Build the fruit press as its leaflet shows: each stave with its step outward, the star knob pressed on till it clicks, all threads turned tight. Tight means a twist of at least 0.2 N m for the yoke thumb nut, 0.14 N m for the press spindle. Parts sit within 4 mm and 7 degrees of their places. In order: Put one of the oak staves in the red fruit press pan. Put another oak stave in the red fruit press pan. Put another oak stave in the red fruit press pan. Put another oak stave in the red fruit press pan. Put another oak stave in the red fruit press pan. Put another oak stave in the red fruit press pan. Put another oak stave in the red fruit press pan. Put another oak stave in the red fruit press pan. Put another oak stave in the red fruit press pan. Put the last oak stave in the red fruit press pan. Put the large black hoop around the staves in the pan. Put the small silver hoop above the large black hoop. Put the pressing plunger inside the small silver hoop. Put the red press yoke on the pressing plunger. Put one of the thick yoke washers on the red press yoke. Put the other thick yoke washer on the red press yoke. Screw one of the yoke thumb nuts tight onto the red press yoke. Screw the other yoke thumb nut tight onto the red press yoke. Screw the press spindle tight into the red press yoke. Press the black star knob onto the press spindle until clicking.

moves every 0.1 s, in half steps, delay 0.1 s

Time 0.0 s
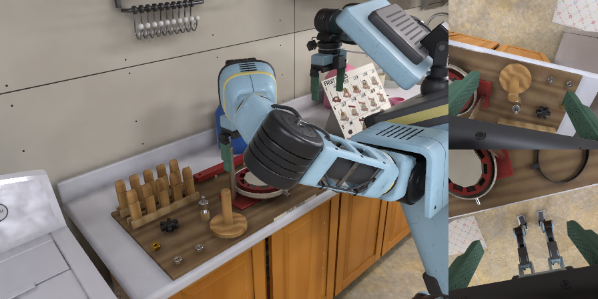C524 R573585525499600500578501562110e644550552 L507602453500600501422500438110e518560378

hold
R500494500e495504504 L500494500
R500480497e489508508 L502480499e508474497
R500464497501500502500e486500508 L502464499501500502500e514452495
R502450499e487488502 L502450499e516438496
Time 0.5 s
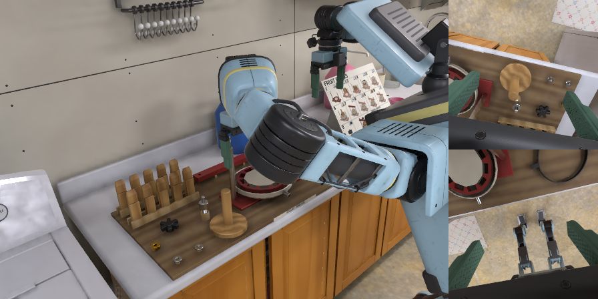C524 R573581525499600500578501562110e642550553 L507597453500600501422500438110e520554377

R503440498503500500500e486478495 L502440499501500502500e518432497
R500448497e493474493 L500448497e515438497
R500454497e496470491 L499454498e512442496
R500458500501500502500e501470492 L500460500502500499500e510444497
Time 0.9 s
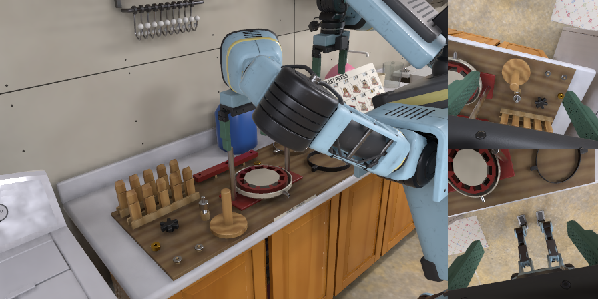C524 R574570524499600501578500562110e640546552 L507587453499600502422500438110e522543377

R500460500e502466489 L501460502e513440498
R500460500e502468486 L502460499e514440499
R500464500e501470484 L500464500e511444502
R498474501499500498500e503476483 L498472501e509446506
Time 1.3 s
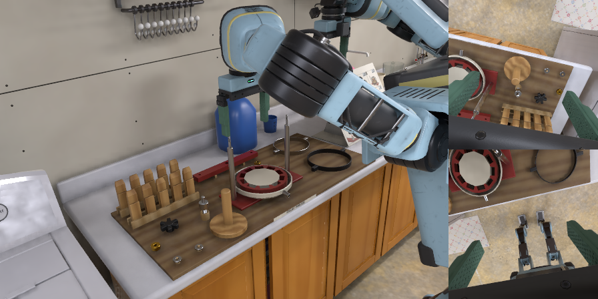C524 R574560524498600501579501562110e640538549 L508577453499600502422501438110e526528377

R495488504e504484485 L497486502497500500500e507450510
R495504506496500498500e498502494 L497502502496500498500
L498508504
hold
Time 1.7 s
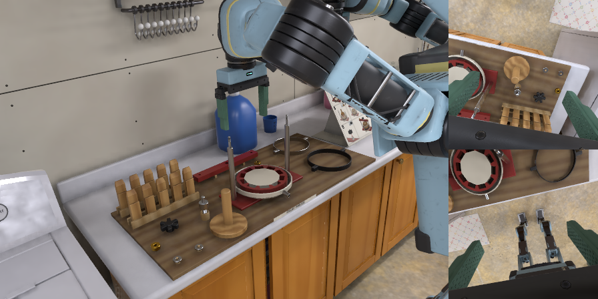C524 R573561525500600499578501562110e640537547 L507577453501600500422500438110e526521379

R500490497
hold
hold
hold
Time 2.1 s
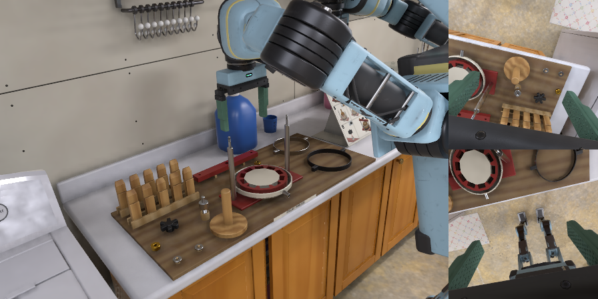C524 R573559525499600499578501562110e640537547 L507576453500600501422501438110e526521378

L498498504503500500500
L499498508508502501500
L499496513511502502500
L499494516513502501500e503500493
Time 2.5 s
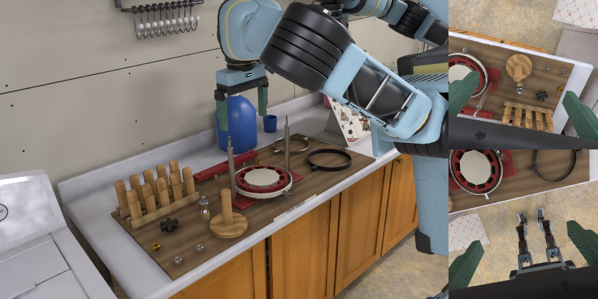C524 R573559525499600499578501562110e640537547 L507576455500600505421503439110e526523377

L498492518514502502500e504500492
L498492524520504503500e503504488
L498490528522504504500e501510484
L498482531525504504500e502510482
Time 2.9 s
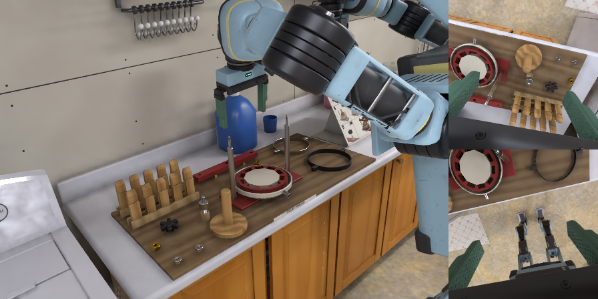C524 R573560525499600499578501562110e640537547 L506574459498599517420509441110e527523376

L499482536528506505500e502510482
L496476540534506505500e502514479
L498472541535506507500e501516477
L498466541537506508500e501518477
